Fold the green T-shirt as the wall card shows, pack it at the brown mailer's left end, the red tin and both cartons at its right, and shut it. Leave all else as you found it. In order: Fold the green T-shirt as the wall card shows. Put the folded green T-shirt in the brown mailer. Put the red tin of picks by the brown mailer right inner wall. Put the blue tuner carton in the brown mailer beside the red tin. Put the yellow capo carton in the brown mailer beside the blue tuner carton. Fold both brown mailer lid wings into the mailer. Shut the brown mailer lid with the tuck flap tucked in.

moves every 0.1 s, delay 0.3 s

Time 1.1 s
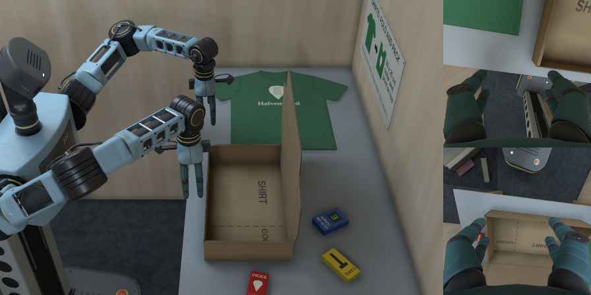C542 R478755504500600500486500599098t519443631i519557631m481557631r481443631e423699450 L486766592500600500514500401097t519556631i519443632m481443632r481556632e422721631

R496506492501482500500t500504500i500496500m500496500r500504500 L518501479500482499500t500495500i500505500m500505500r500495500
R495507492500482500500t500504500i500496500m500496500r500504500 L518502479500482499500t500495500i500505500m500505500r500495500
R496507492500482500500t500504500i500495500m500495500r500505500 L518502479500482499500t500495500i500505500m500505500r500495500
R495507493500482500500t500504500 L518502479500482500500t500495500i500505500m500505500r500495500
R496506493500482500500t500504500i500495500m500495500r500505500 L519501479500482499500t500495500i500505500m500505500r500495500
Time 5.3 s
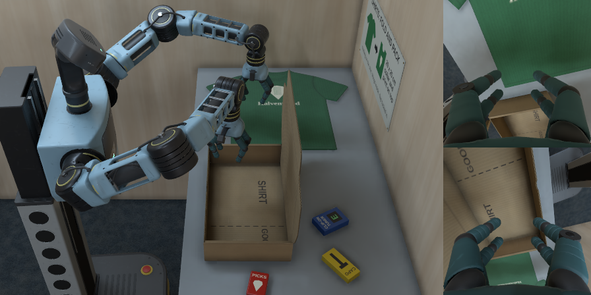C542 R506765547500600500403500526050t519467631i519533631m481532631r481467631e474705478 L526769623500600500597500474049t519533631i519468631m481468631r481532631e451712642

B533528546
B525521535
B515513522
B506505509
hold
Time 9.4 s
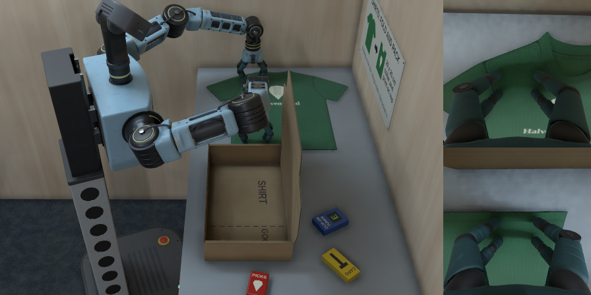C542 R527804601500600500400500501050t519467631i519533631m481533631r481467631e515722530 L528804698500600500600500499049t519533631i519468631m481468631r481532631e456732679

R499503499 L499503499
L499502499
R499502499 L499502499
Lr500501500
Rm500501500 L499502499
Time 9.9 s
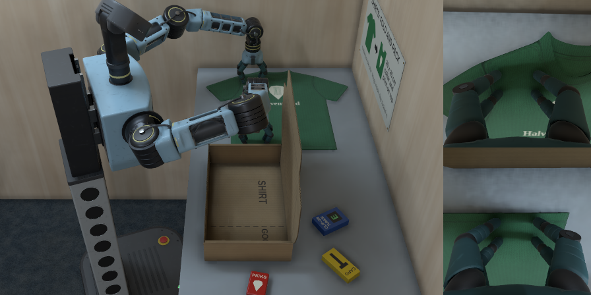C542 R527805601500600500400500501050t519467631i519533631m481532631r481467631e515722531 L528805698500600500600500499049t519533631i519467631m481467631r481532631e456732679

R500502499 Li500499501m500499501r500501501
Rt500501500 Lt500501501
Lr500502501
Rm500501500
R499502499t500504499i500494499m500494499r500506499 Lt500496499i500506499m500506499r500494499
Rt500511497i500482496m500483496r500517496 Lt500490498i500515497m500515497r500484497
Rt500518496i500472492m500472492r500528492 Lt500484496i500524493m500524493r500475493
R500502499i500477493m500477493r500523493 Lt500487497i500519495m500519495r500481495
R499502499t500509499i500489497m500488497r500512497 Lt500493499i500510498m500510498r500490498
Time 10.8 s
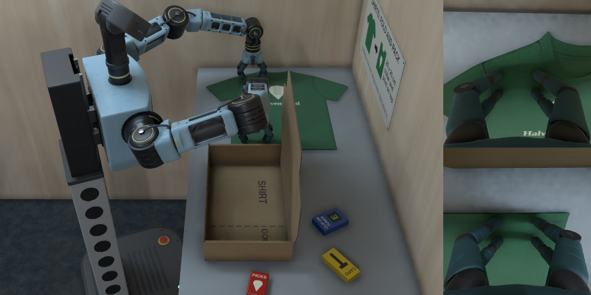C542 R527805601500600500400500501042t519471630i519529630m481528630r481471630e515723531 L528805698500600500600500499042t519530631i519471631m481471631r481529631e456733679

Rt500503501i500499502m500499502r500502502 L498501499t500498501i500501501m500501501r500499501
Rt500500502i500504504m500503503r500497503 Lt500500502i500497503m500497503r500502503
R499501499t500498502i500505504m500504503r500496503 Li500496503m500497503r500503503
R500502499m500504503 Lt500501501m500497502r500503502
Ri500504502r500497502 L499503499t500501501
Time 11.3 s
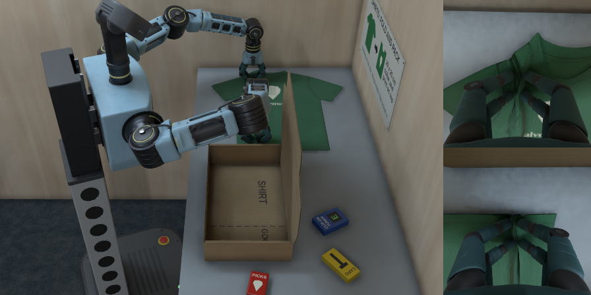C542 R527806601500600500400500501009t519485628i519510627m481510627r481489627e515723531 L528806698500600500600500499014t519518629i519487628m481487628r481513628e456733679

Rt500498502i500505502m500504502r500497502 L499503499t500501501i500497501m500496501r500503501
Rt500494502i500509502m500509502r500492502 Lt500505501i500493501m500492501r500508501
Rt500489502i500514502m500514502r500487502 Lt500509501i500488502m500488502r500512502
Rt500488501i500515502m500515502r500486502 Lt500510501i500488502m500488502r500513502
R500503499t500488501i500514502m500514502r500487502 Lt500510501i500488501m500489501r500512501
R500503499t500491501i500512501m500511501r500489501 L499503500t500507501i500490501m500490501r500510501
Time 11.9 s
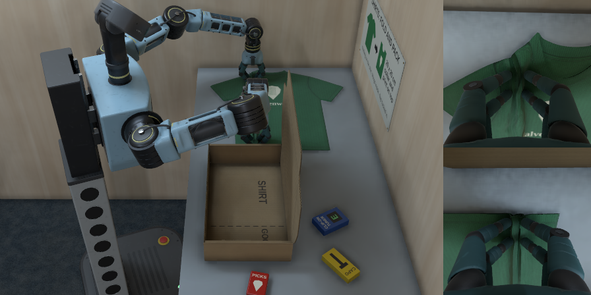C542 R527806601500600500400500501016t519483630i519515629m481515629r481484630e515723531 L528806698500600500600500499020t519519630i519483630m481482629r481517630e456733679

Rt500493501i500509501m500509501r500491501 L499503500t500505501i500491501m500491501r500509501
R500503499i500507500m500507500r500492500 Li500493501
R500502499t500504499i500494499m500495499r500506499 Lt500497499i500505499m500505499r500495499
Rt500515496i500478494m500478494r500522494 L499502500t500486496i500522494m500522494r500478494
Rt500524492i500464487m500464487r500536486 Lt500476492i500536486m500536486r500464486
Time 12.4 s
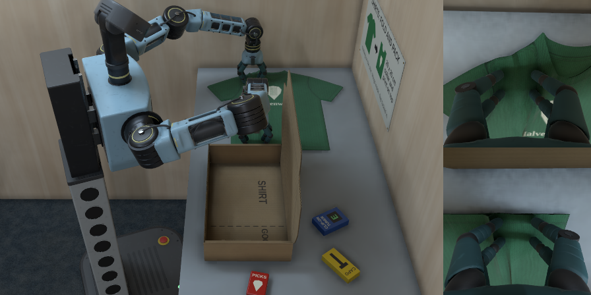C542 R527805601500600500400500501046t519469631i519531631m481530631r481470631e515723531 L528805698500600500600500499044t519530631i519470631m481469631r481530631e456733679

Rt500524491i500464484m500464484r500536483 L499502499t500476491i500536484m500536484r500464484
R499501499t500517494i500476489m500476489r500524489 Lt500483494i500524489m500524489r500476489
Rt500506500i500493499m500488497r500512497 L499500498t500493499i500509498m500511497r500489497
R499501499t500502502i500499502m500494500r500506500 Lt500497501i500502501m500505500r500495500
Rt500500502i500501503m500497501r500503501 L499502499t500499502i500500502m500502501r500498501
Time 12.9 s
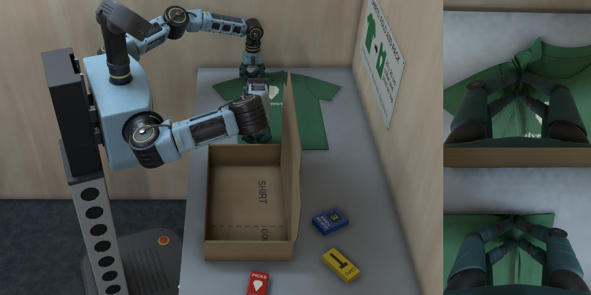C542 R527806601500600500400500501001t519488626i519505623m481509625r481492625e515723531 L528806698500600500600500499002t519512626i519494624m481491625r481508625e456733679

R499503499i500503503m500499501r500501501 Lt500500502i500498503m500500502r500500502
Rt500499501i500504502m500500501r500500501 Lt500501502i500497503m500498502r500501502
Rt500499501i500505502m500501501r500499501 Li500497502m500498502r500502502
R500502499t500498502i500505503m500503502r500498502 Li500497502m500498502
Rt500497502i500505503 Lt500502501i500496502m500497502r500503502
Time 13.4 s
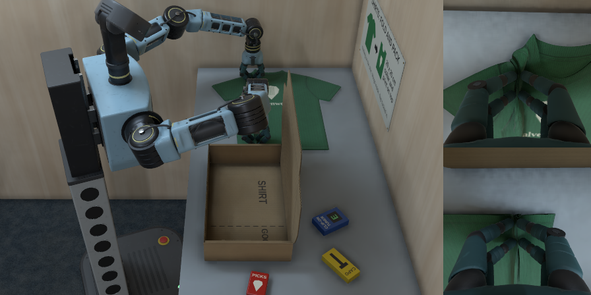C542 R527806601500600500400500501003t519488628i519507627m481509628r481491628e516723531 L528806698500600500600500499004t519512629i519492627m481491628r481509628e456733679

Rt500495502i500507503m500507502r500494502 Lt500505501i500493502m500494502r500506502
Rt500492502i500510502m500510502r500491502 Lt500508501i500490502m500490502r500510502
Rt500492501i500511501m500510501r500489501 L500503499t500509502i500490502m500489502r500511502
Rt500492501i500511501m500509501r500490501 Lt500508502i500490502m500489502r500510502
Rt500494501i500509501m500508501r500491501 L499503500t500506501i500491501m500491501r500509501
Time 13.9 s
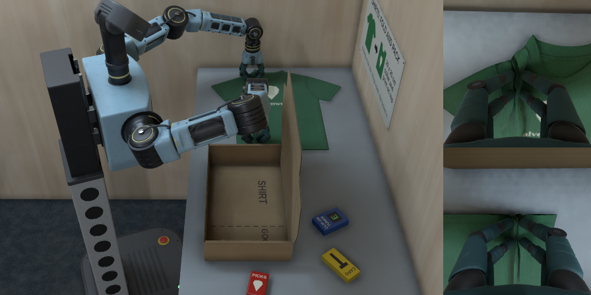C542 R527806601500600500400500501010t519486630i519512630m481512630r481488630e516723531 L528806698500600500600500499010t519514630i519488629m481488630r481512629e456733679

R500503500t500495501i500507501m500507501r500493501 L499503500t500505501m500492501r500508501
R500502500t500495501r500494501 L499503500t500504501i500494501m500493501
Rt500503499i500496499m500496499r500505499 Lt500497499i500505499m500505499r500495499
Rt500514495i500480493m500480493r500521493 Lt500487496i500520494m500520494r500480494
Rt500523491i500467485m500467485r500533485 Lt500478491i500532485m500533485r500467485
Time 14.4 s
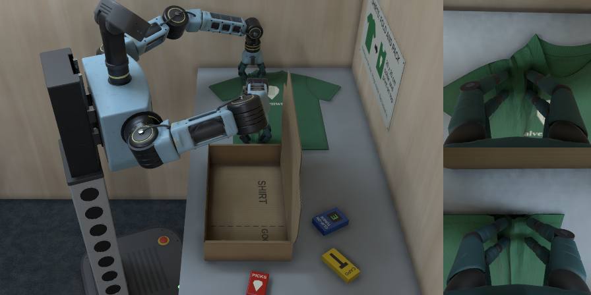C542 R527805601500600500400500501029t519478631i519523630m481523630r481477631e515723531 L528805698500600500600500499029t519522631i519477631m481477631r481523631e456733679

Rt500522489i500467482m500466482r500533481 L499501499t500477490i500533482m500533482r500466482
R499501499t500516493i500477487m500475486r500524486 L499500499t500484493i500523488m500523487r500476487
Rt500511496i500483492m500481491r500519491 L498500499t500489496i500516493m500517492r500482491
Rt500509498i500487495m500484494r500515494 L499501499t500492498i500511496m500513495r500486495
R499502499t500507498i500490496m500488495r500512495 L499502499t500495499i500507498m500509497r500491497
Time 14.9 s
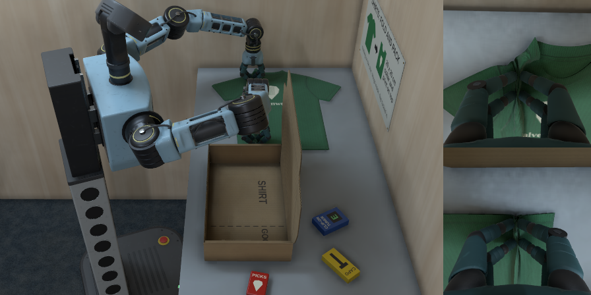C542 R527806601500600500400500501001t519490627i519507626m481509627r481492627e515723531 L528806698500600500600500499001t519510627i519493626m481492627r481509627e456733679

Rt500504499i500494498m500492497r500508497 Lt500497500i500503500m500505499r500494499
Rt500502500i500497500m500495499r500505499 Lt500499501i500501501m500502500r500497500
Rt500500501i500500501m500498500r500502500 Lt500500501i500499501m500500501r500499500
Rt500499501i500502502m500500501r500500501 Lt500501501i500499501m500500501r500500501
R500503499t500502500i500499500m500497499r500503499 Li500499501m500500501r500500501
Rt500501500i500500501m500498500r500502500 Lt500502501i500497501m500498501r500502501
R500503499t500506498i500493497m500491496r500510496 Lt500501500i500500501m500500501r500499500
R500502499t500512495i500484492m500482491r500518491 Lt500495499i500508497m500508497r500492497
Rt500513494i500482491m500480490r500520490 L499502499t500490496i500516493m500516493r500484493
Ri500483491m500481490r500519490 Lt500490496i500516492m500516492r500484492
Rt500518491i500475485m500473484r500527484 Lt500484492i500524486m500524486r500475486
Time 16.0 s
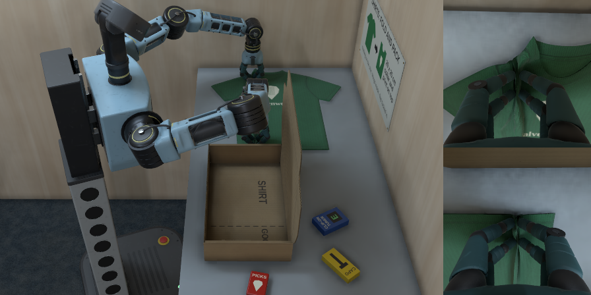C542 R527806601500600500400500501001t519490629i519508628m481509628r481491629e516723531 L528806698500600500600500499004t519511629i519490629m481490629r481510629e456733679

Rt500519490i500473483m500471482r500529482 Lt500481489i500529481m500529481r500470480
Rt500519489i500473482m500471481r500529481 Lt500480489r500469480
Rt500520489 Li500529480m500530480
hold
L499503500
hold
L499502499
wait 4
R500499499 L499499500
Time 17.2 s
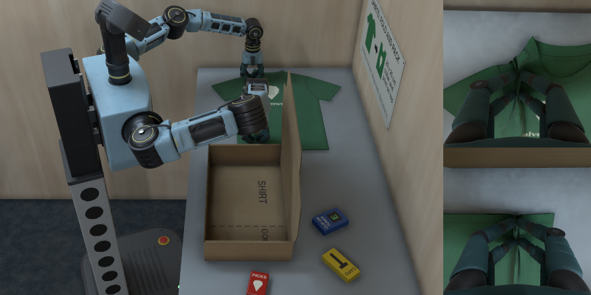C542 R527806601500600500400500501000t519491629i519507628m481509629r481492629e516723531 L528806698500600500600500499001t519509629i519492629m481492629r481509629e456733679

R500496499 L499495500500501500500
R500491499 L499490500
R499486499 L499485499
R499481499 L498480498r500469479
R499478498501500499500 L498478498500500499500
R499478498 L498478498
R498478498500500498500 L498478499500500498500
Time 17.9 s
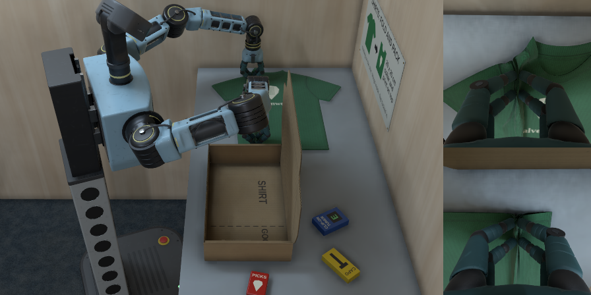C542 R527803601500600500400500501000t519491629i519507628m481509629r481492629e515722530 L528803699500600500600500498001t519509629i519492629m481492629r481509629e455732680

R497478498 L497478498
R496478498500500498500 L495477498500500498500
R496478497500500498500 L494477497500500498500
R495479497500500498500 L494477498500500498500
R494479496500500498500 L494478497500500498500
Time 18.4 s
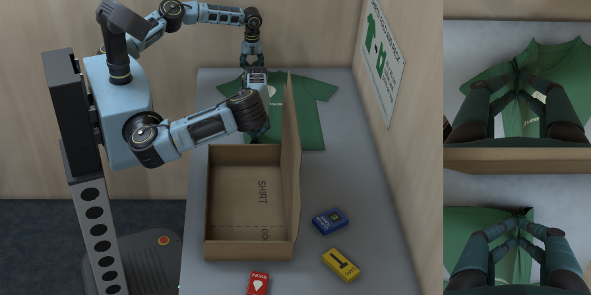C542 R527794601502600500400502501000t519491629i519507628m481509629r481492629e514717528 L528794698502600500600498498001t519509629i519492629m481492629r481509629e453727681

R494479497 L493478497
R493478496500500498500 L493478497500500498500
R492479496 L492478497
R491478496500500498500 L491479496500500498500
R491479495500500498500 L490479496500500498500
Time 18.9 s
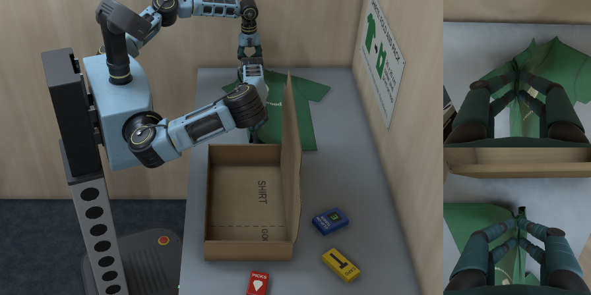C542 R524784600505600500400505501000t519491629i519507628m481509629r481492629e513711525 L525784698505600500600495498001t519509629i519492629m481492629r481509629e447721684

R491480495 L490480496
R491483495500500498500 L491481496500500498500
R492485496 L493485496
R494488497 L494488497
hold
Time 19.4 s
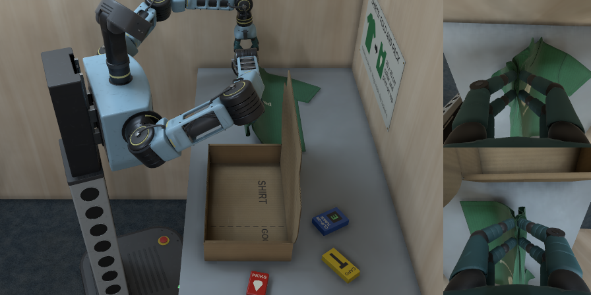C542 R521775599508600500400508501000t519491629i519507628m481509629r481492629e511707523 L522775697508600500600492499001t519509629i519492629m481492629r481509629e441718686

R498497498
R499499498 L499498498
hold
hold
hold
L499499499
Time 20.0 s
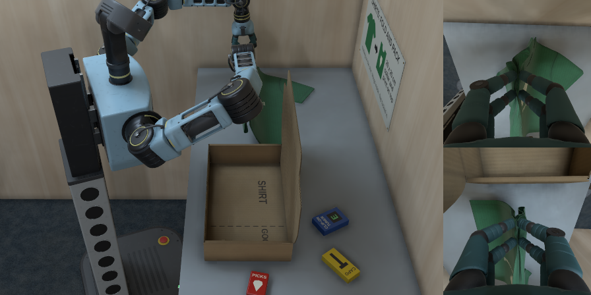C542 R519772598508600500400508501000t519491629i519507628m481509629r481492629e510705522 L521772696508600500600492499001t519509629i519492629m481492629r481509629e439717687

hold
R499498499 L499498499
R498494498500500499500 L498493499500501499500
R497488498500500498500 L497488498500501498500
R495482497500500497500 L495482497500500497500e493492500
R494477497500500496500 L494477497500500496500
R492473497500500495500 L492472497500500495500
R491471497500500495500e490484498 L491470497500500495500
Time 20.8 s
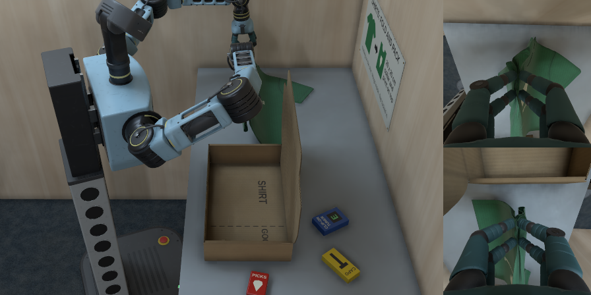C542 R519770598510600500400510501000t519491629i519507628m481509629r481492629e509704522 L520770696510599500599490498001t519510629i519492629m481492629r481509629e438716687

R490470497500500495500e489483498 L490469496500500495500
R489470497500500495500 L490470497500500495500
R489471497500500495500 L489470497500500495500
R489471497500500495500m500471481 L488470497500500496500
R488471497500500495500 L488470497500500496500
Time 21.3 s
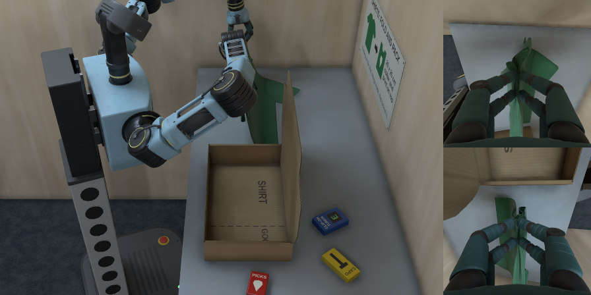C542 R516758597517599500401517501000t519491629i519507628m481509629r481492629e505697521 L517758695517598500598483498001t519510629i519493629m481492629r481509629e431712688

R487471497500500495500 L487471497500500495500
R487472497500500495500 L487471497500500495500
R486472497500500495500 L487471498500500495500
R486472497500500495500 L486472498500500495500
R486472497500500495500 L486472498500500495500
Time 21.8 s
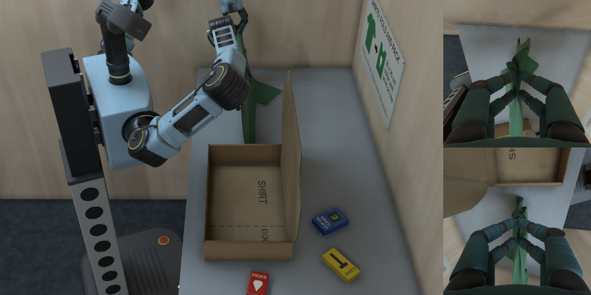C542 R511747597524597500403524501000t519491629i519507628m481509629r481492629e501693520 L513747695523597500597477498001t519510629i519493628m481492629r481509629e426710689

R486473498500500495500 L485472497500500495500
R484473498500500496500 L485472497500500496500
R483474498500500496500 L484473498500500496500
R483474498500500496500 L483474498500501496500e486496499
R482475497500500495500 L481474498500501496500
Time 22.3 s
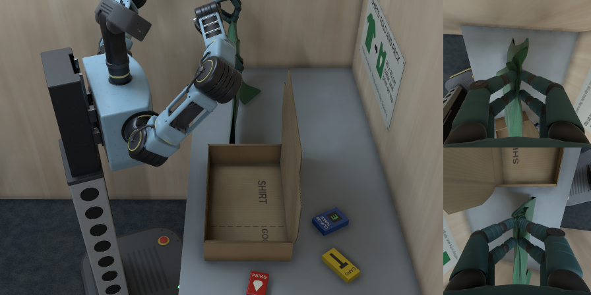C542 R506735596531595500405531501000t519491629i519507628m481508629r481492629e496688520 L507735694531595499595469499001t519510629i519493628m481492629r481509630e419710690

R481475498500500495500 L480474498500500496500
R480475498500501495500r500530480 L480474498500500496500
R480475498500501495500 L480475498500500495500
R480478498500500496500e482489503 L481477498500500496500i500529481
R482481498500500496500 L482480498500500496500
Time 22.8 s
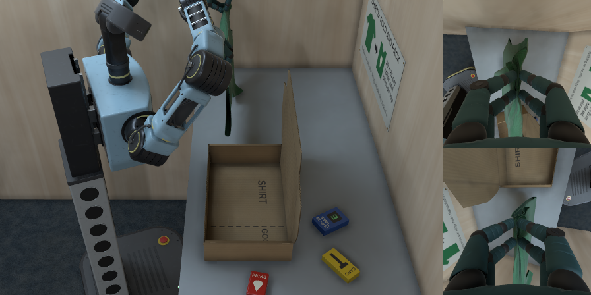C542 R499725596537593500407537501000t519491629i519507628m481508628r481492629e490683521 L500724694536593499593464498001t519510629i519493628m481492629r481509630e413709691

R485484498500500497500 L485483499500500497500
R488488498 L488488499
R493493498500500499500 L493492499
Lt500479488
hold
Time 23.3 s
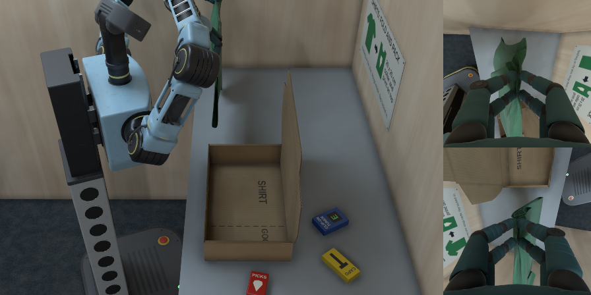C542 R491716596542591500409542501000t519491629i519507628m481508628r481492629e483679522 L493716694542591499591458499001t519510629i519493628m481492629r481509630e408710691

hold
hold
hold
hold
hold
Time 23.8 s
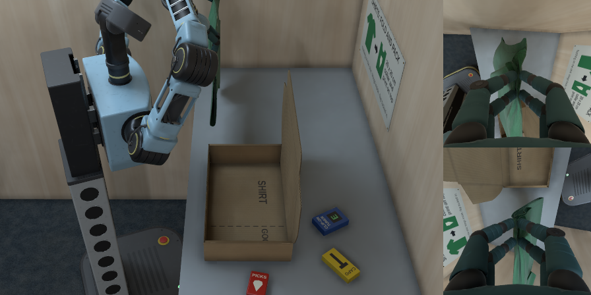C542 R490715596542591499409542501000t519491629i519507628m481508628r481492629e482678522 L492715694542591499591458498001t519510629i519493628m481492629r481509630e407710691

hold
hold
hold
hold
hold
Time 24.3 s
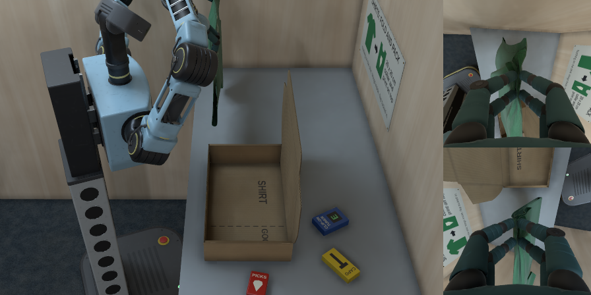C542 R490715596542591499409542501000t519491629i519507628m481508628r481492629e482678522 L492715694542591499591458498001t519510629i519493628m481492629r481509630e407710691

hold
hold
hold
hold
hold
hold
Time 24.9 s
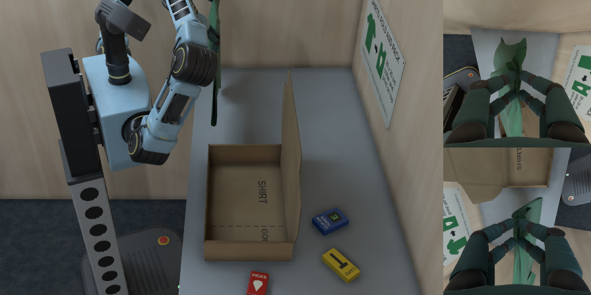C542 R490715596542591499409542501000t519491629i519507628m481508628r481492629e482678522 L492715694542591499591458498001t519510629i519493628m481492629r481509630e407710691

R493499498 L493499498
R486499498500500501500 L486499498500500501500
R480499499500500502500 L480499497501500502500
R479499499500500503500 L478500497501500503500
R484500499500500503500 L484501497
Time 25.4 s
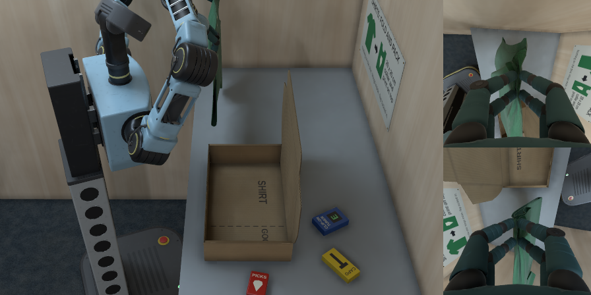C542 R489715596542591500409542501000t519491629i519507628m481508628r481492629e482678522 L490715694542591499591458499001t519510629i519493628m481492629r481509630e406710691

R492503498500500503500 L492503498500500503500
R504509498 L505508498
R514515498500500502500 L514514498
R519518498 L519517499
R520518498 L520518499
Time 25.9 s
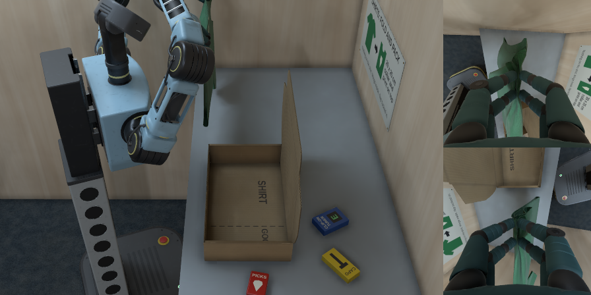C542 R483715596539592499408539501000t519491629i519507628m481508629r481492629e481678523 L484715694539592500592461498001t519510629i519493628m481492629r481509630e403712692

R519517499 L519517499
R518517499 L518516498
R518516498 L518516498
R519516498 L518516498e508497499
R519517498 L519516499
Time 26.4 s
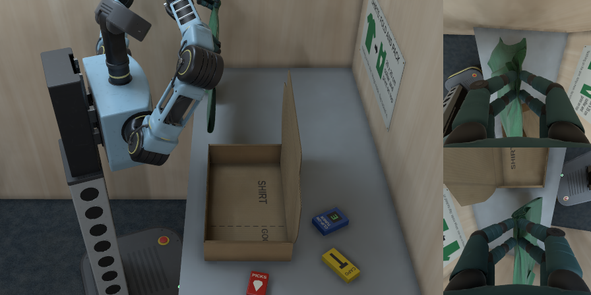C542 R491723596537593499407537501000t519491629i519507628m481508629r481492629e485680522 L492723694538593499593462498001t519510629i519493628m481492629r481509630e407712692

R518517499 L518516499
R518517498 L518516499
R518516498 L518517499
R518516498 L518516499
R518517498 L518516498
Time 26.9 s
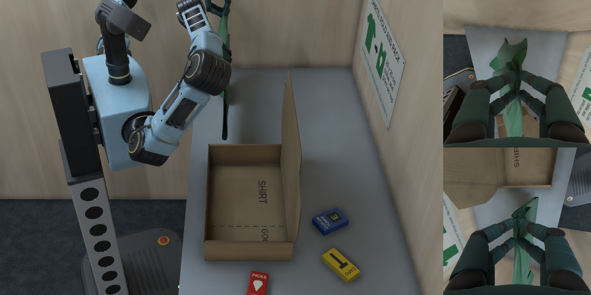C542 R499730596537593499407537501000t519491629i519507628m481508629r481492629e490683521 L501730694538593499593462498001t519510629i519493628m481492629r481509630e410712692

R518517499 L518516498
R518517498 L518516499
R518517499 L518517499
R518517498 L518516499
R518517498 L518517498
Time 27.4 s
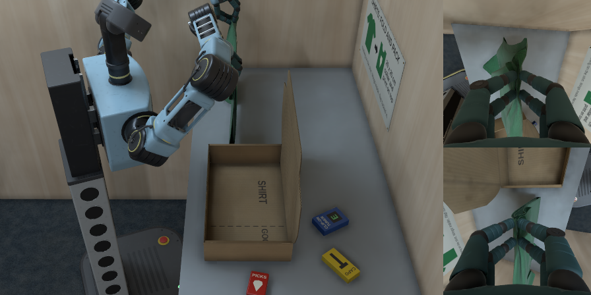C542 R507737596537593499407537501000t519491629i519507628m481508629r481492629e494686520 L509737693537593499593463498001t519510629i519493628m481492629r481509630e415712692

R518517498 L517517499
R517517499 L517517499
R517517499 L517517499
R517517499e506505501 L517517498
R517518498 L517517498
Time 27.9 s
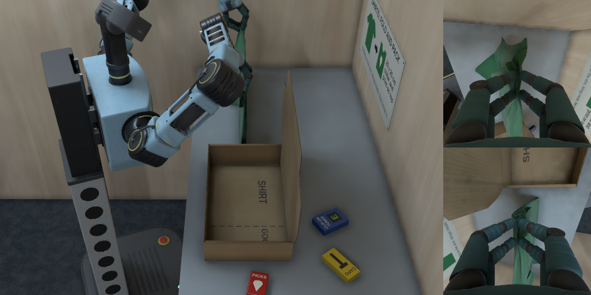C542 R516746596537593499407537501000t519491629i519507628m481508629r481492629e498690519 L517746693538593499593462498001t519510629i519493628m481492629r481509630e422712691

R517518498 L517517498
R517518498 L517517499
R517518499 L517517499
R517518499 L517518499
R517518499 L517517499
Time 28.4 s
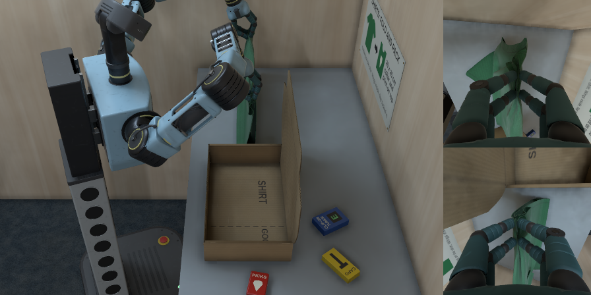C542 R523753596537593499407537501000t519491629i519507628m481508629r481492629e501692520 L524753693538593499593462498001t519510629i519493628m481492629r481509630e427713690

R517518498 L517517499
R516517498 L516516498
R514515498 L514515498e516502494
R511512498 L511512499
R509509499 L508509499
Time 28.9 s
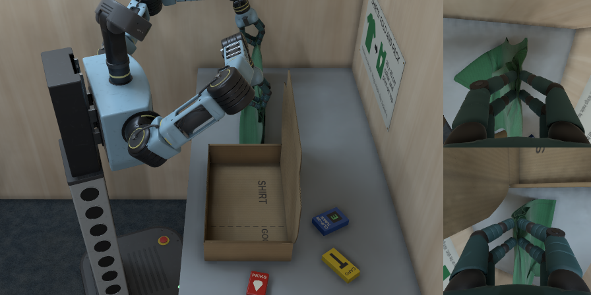C542 R530760596537593499407537501000t519491629i519507628m481508629r481492629e504696520 L532760693538593499593462498001t519510629i519493628m481492629r481509630e434715689

R505506499 L504505499
L502502499
L500500499
hold
hold
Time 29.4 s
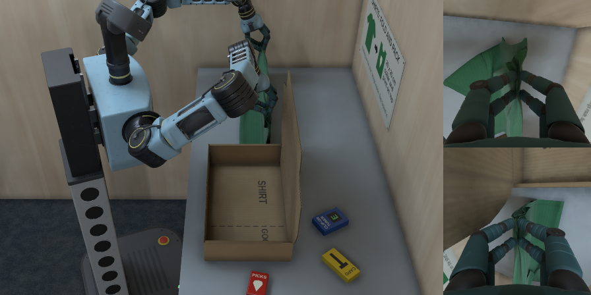C542 R535765595537593499407537501000t519491629i519507628m481508629r481492629e506699521 L536765693538593499593462498001t519510629i519493628m481492629r481509630e438715687

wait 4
R497502498 L497501499500499500500
R495505498 L495504499
R493508498 L492508499
R491511499 L490510498
R489513499 L488512498
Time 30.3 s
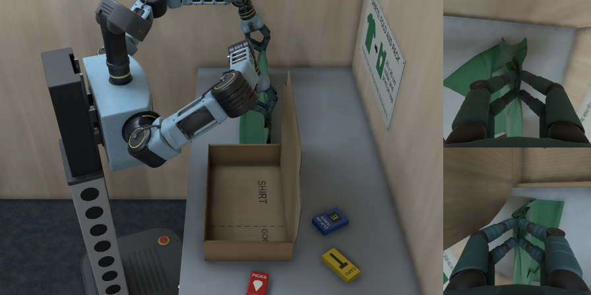C542 R535765595537593499407537501000t519491629i519507628m481508629r481492629e506699521 L536765693538593499593462498001t519510629i519493628m481492629r481509630e438716687

R486515499 L487514498
R485515498 L485514499
R485515498500499499500 L484514499500500499500
R485514498 L484514499
R484514499500500498500 L483514498500500499500
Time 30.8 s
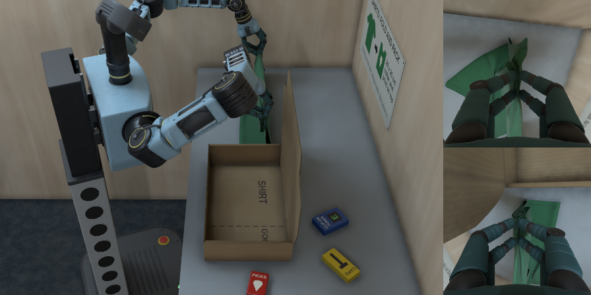C542 R531770596538593499407538501000t519491629i519507628m481508629r481492629e506700522 L532770693538593500593462499001t519510629i519493628m481492629r481509630e434717689

R483513499 L483513498500500499500
R483513499500500498500 L483512498500500498500
R483513498 L483512499500500498500e482514508
R483513498501500498500 L483512499500500498500e482514507
R482512499e497498510 L482512499500500498500
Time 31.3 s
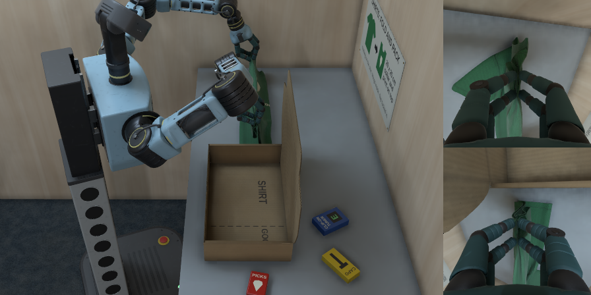C542 R524777596540592499408540501000t519491629i519507628m481508628r481492629e506700524 L525777693539592500592461499001t519510629i519493628m481492629r481509630e426720693

R482512499500500498500 L482512498
R482512499500500498500 L482512498500500498500
R482513498 L482512498
R483513498500500498500 L483512499500500498500
R483512498 L483512499500501498500
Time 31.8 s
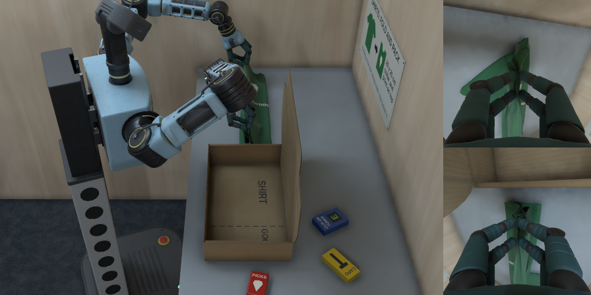C542 R517782596542591500409542501000t519491629i519507628m481508628r481492629e505699528 L518782693542591500591458499001t519510629i519493628m481492629r481509630e418725696

R483512499500500497500 L482512499500501497500e479517503
R482513499500500496500 L482513498500500496500
R482513499500500495500 L482512499500500496500
R482513499500500495500 L482513499500500495500
R483513499500500495500 L483512499500500495500
